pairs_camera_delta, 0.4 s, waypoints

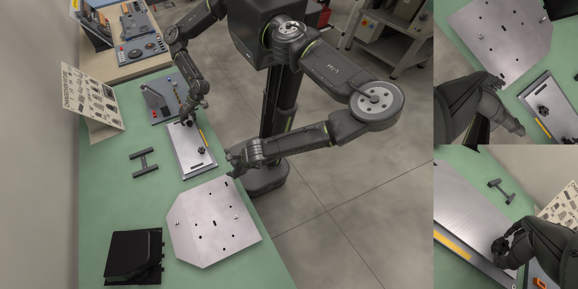R -142 -113 1031, 11 56 82, -92 37 -13, 28, tips 12 11 104, 13 67 106, 6 37 58, -8 35 51, -18 34 47. L 42 70 777, -48 -26 84, -13 -92 -37, 81, tips 13 11 103, 17 -89 104, 3 -90 105, -11 -90 102, -24 -88 86. Base. Camera 1701, -11 -57 -82

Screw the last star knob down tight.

R: position x=+0 y=+0 z=+0 rotation rx=-3.3 ry=-18.2 rz=-26.3 grip=-3 thumb thumb_x=+0 thumb_y=+1 thumb_z=+1 index index_x=-1 index_y=-2 index_z=+0 middle middle_x=+0 middle_y=+0 middle_z=+4 ring ring_x=+0 ring_y=-1 ring_z=+5 little little_x=+1 little_y=-1 little_z=+4 | L: position x=+0 y=+0 z=+0 thumb thumb_x=+0 thumb_y=+0 thumb_z=+0 index index_x=+0 index_y=+0 index_z=+0 middle middle_x=+0 middle_y=+1 middle_z=+0 ring ring_x=+0 ring_y=+1 ring_z=+0 | base forward=+0 left=+0 turn_left=+0.0
